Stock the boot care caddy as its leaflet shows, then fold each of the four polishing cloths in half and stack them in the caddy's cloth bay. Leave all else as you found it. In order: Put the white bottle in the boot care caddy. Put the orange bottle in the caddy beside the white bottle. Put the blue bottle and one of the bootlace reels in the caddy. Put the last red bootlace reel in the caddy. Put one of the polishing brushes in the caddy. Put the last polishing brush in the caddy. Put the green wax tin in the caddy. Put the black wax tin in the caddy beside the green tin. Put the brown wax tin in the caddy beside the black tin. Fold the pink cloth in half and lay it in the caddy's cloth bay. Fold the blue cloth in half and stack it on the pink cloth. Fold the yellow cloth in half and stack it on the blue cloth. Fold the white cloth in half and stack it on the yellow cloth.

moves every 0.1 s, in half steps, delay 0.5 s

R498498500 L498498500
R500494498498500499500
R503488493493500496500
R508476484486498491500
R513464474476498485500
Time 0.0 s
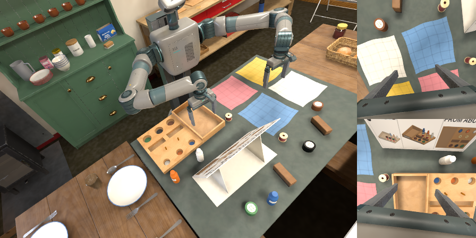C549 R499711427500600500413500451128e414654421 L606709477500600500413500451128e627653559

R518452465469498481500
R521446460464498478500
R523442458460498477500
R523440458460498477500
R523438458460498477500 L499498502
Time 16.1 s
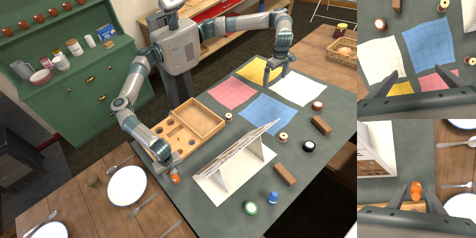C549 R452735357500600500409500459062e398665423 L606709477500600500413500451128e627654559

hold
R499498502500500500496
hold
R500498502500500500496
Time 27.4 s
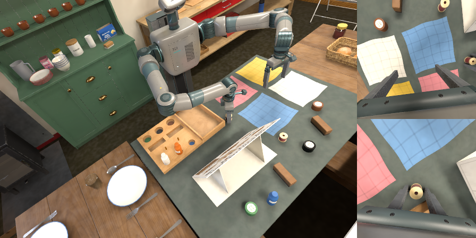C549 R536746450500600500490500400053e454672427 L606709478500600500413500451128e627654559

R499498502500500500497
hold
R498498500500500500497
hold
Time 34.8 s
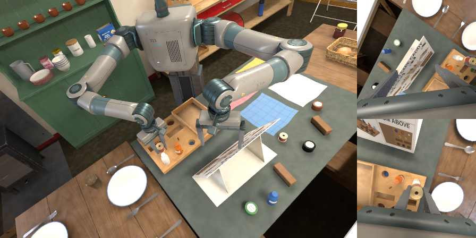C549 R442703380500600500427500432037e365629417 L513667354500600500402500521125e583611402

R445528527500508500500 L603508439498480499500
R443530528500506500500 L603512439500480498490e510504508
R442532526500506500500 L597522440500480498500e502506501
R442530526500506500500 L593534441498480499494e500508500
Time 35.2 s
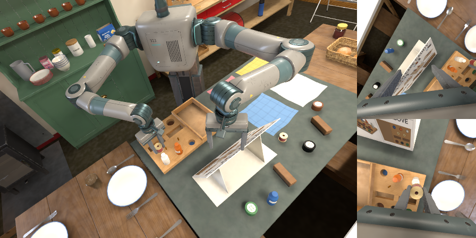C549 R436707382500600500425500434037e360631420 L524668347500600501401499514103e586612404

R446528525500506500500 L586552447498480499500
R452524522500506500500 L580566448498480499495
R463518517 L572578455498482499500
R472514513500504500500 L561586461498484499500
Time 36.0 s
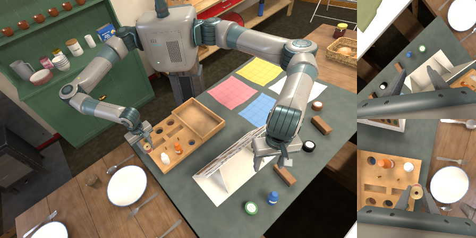C549 R419716389500600500421500439037e344637430 L554679328499600501400499492071e589618406

L500600500e481542490
L500590500
L499570502
L499548502
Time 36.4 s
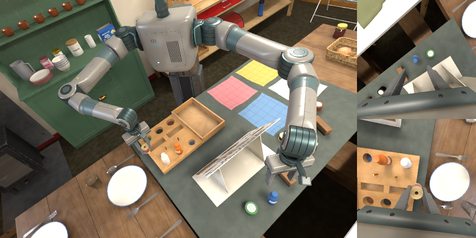C549 R417718390500600500420500440037e342637431 L562696323500600501401500485071e588625405

L499524502
hold
hold
hold
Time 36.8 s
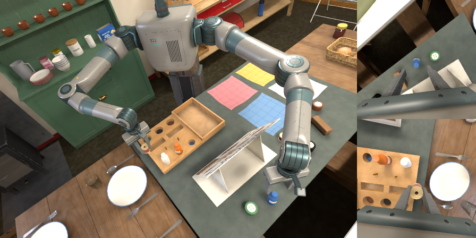C549 R416718390500600500420500440037e343637431 L563713323500600500401500485071e585632404

hold
hold
L497494503
L497492505
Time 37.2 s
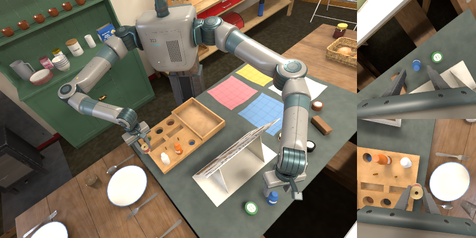C549 R416718390500600500420500440037e343637431 L563718323500600500401500485071e585634404

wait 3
L497504503
L497514503
L497528503
L499540502
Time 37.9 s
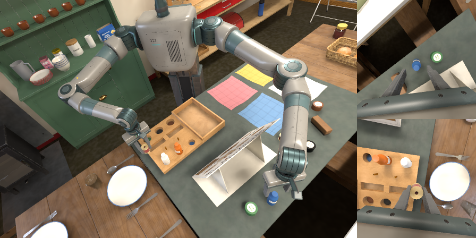C549 R416718390500600500420500440037e343637431 L562717323500600500401500485071e585633404

L499550502
L499556502
L498554500500500500500
L499552502
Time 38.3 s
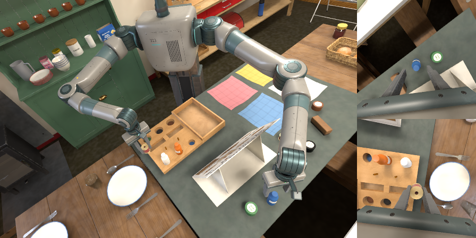C549 R416718390500600500420500440037e343637431 L562720323500600500401500485071e585635404

L499540502
L499528504
L499512502
L499504502
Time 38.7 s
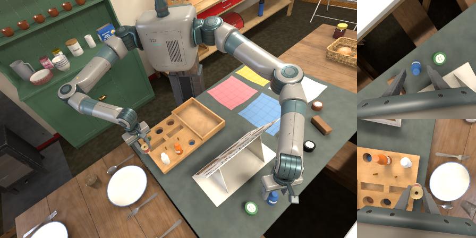C549 R416718390500600500420500440037e343637431 L562729323500600500401500485071e582640403

hold
hold
hold
L499496502500500500496
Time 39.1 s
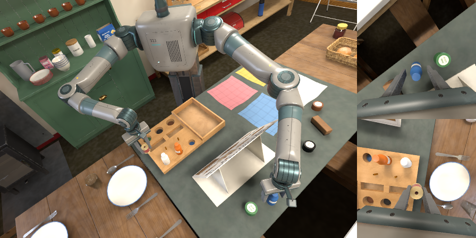C549 R416718390500600500420500440037e343637431 L562735323500600500401500485071e580643403

hold
L499496502500500500496
hold
L499496502500500500496
hold
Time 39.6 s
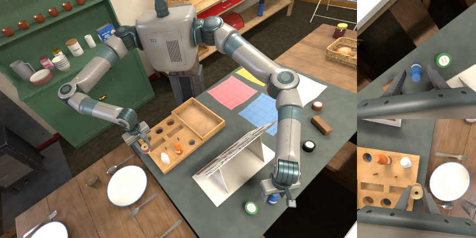C549 R416718390500600500420500440037e343637431 L562736322500600500401500485067e580643403

L499498502500500500496
hold
L499498504500500500496
L499496504
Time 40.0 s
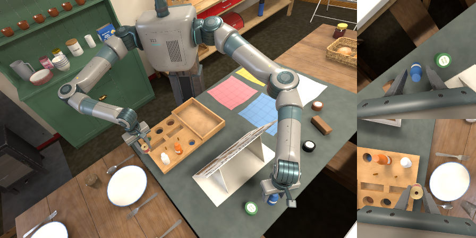C549 R416718390500600500420500440037e343637431 L562736322500600500401500485059e580643403

L499496504500500500496
hold
L499496502500500500496
hold
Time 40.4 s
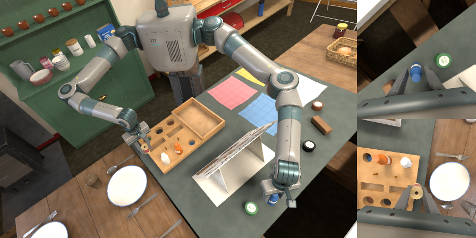C549 R416718390500600500420500440037e343637431 L562736322500600500401500485051e580643403

L499496502500500498496
hold
L499496502498500500496
hold
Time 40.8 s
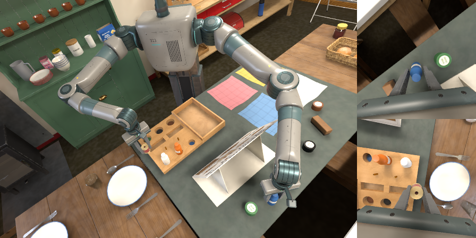C549 R416718390500600500420500440037e343637431 L562736323500600501401500485043e580643403

L499496502500500500496
hold
hold
hold
